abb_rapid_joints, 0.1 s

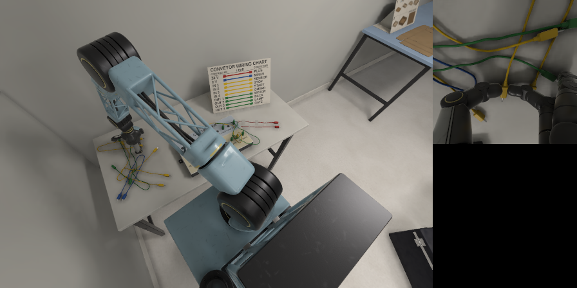R joints -15 61 1 92 -4 25 35, 747 183 10, 3 -1 -100, 96 -29 3, 7, tips 0 -16 156, 30 113 167, 0 13 159, -30 112 167. Torso joints 633. Base. Head -37 58. Camera -4 162 970, 43 -32 -85, -60 -80 0
MoveAbsJ [-14.8,60.7,0.7,92.4,-3.6,25.4,35.1], vmax, fine, tool0;
g_MoveTo 6.5;
Set_thumb [0.0,-16.5,156.3];
Set_index [30.3,112.5,167.1];
Set_middle [0.0,13.3,159.0];
Set_ring [-30.3,112.2,167.1];
Set_torso [632.6];
Set_base [0.0,0.0,0.0];
Set_head [-37.0,57.8];

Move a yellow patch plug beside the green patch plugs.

MoveAbsJ [-14.4,58.5,1.1,94.4,-8.3,21.5,28.8], vmax, fine, tool0;
g_MoveTo 0.0;
Set_thumb [0.0,-4.5,150.2];
Set_index [30.3,106.5,171.1];
Set_middle [0.0,-7.0,146.4];
Set_ring [-30.3,104.2,172.1];
